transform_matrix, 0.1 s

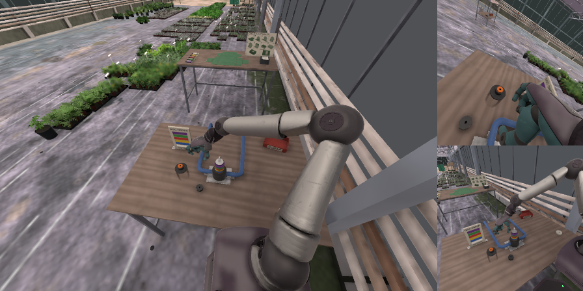R 453 299 189, -13 5 -99, 25 97 2, 36, tips 16 10 119, 16 79 109, 6 44 74, -10 40 66, -22 39 60. Base. Camera 21 161 778, 66 5 -75, 8 -100 0
matrix: -0.961 0.246 -0.128 0.453 0.242 0.969 0.049 0.299 0.136 0.016 -0.991 0.189; gripper: 0.036; thumb: 0.016 0.010 0.119; index: 0.016 0.079 0.109; middle: 0.006 0.044 0.074; ring: -0.010 0.040 0.066; little: -0.022 0.039 0.060
base: 0.000 0.000 0.000

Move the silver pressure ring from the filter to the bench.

matrix: -0.916 0.347 -0.201 0.460 0.337 0.938 0.085 0.233 0.218 0.010 -0.976 0.213; gripper: 0.031; thumb: 0.015 0.013 0.120; index: 0.016 0.074 0.108; middle: 0.006 0.044 0.073; ring: -0.010 0.040 0.065; little: -0.021 0.039 0.059
base: 0.000 0.000 0.001
